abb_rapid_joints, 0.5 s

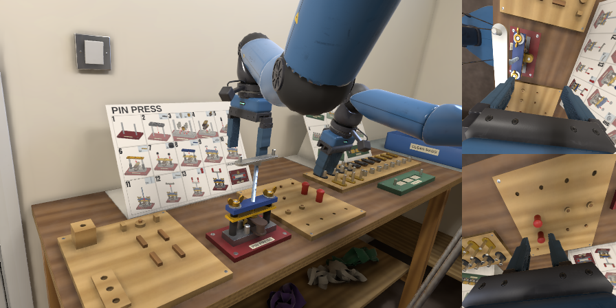R joints 13 0 96 2 -81 -10, 489 -300 916, 26 -2 -97, 5 100 0, 38. L joints -28 27 76 0 -103 -61, 533 -28 1002, 0 0 -100, 100 2 0, 94. Torso joints 834. Base. Camera 1 450 1204, 74 -60 -30, -61 -79 7
T_ROB_R: MoveAbsJ [13.0,0.4,95.8,2.5,-81.4,-10.2], vmax, fine, tool0;
T_ROB_R: g_MoveTo 37.8;
T_ROB_L: MoveAbsJ [-28.3,26.8,76.3,-0.1,-103.3,-60.6], vmax, fine, tool0;
T_ROB_L: g_MoveTo 93.9;
Set_torso [833.6];
Set_base [0.0,0.0,0.0];

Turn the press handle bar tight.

T_ROB_R: MoveAbsJ [12.9,0.5,95.6,2.5,-81.3,-10.2], vmax, fine, tool0;
T_ROB_L: MoveAbsJ [-25.0,16.4,91.9,0.3,-108.5,-51.8], vmax, fine, tool0;
T_ROB_L: g_MoveTo 94.0;
Set_base [-0.1,-0.2,0.0];
